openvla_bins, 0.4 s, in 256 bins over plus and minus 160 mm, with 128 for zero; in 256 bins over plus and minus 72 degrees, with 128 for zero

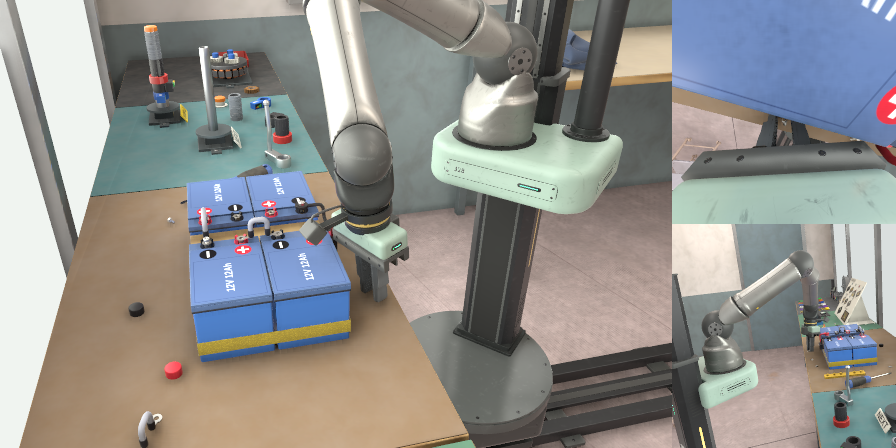R 56 95 873, 10 82 57, -62 -39 68, 18. Camera 1312, -1 -87 -50

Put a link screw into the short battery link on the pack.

128 129 129 128 128 128 29
